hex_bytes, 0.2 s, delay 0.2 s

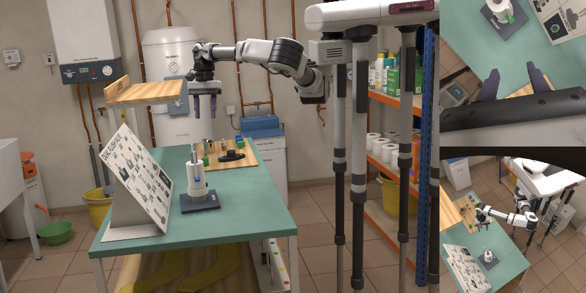R -81 298 1459, -7 98 -19, -94 -1 34, 50. Base. Camera 572, -3 28 96, 100 10 0

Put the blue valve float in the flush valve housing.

5E887C7727838B69B48C1800800800
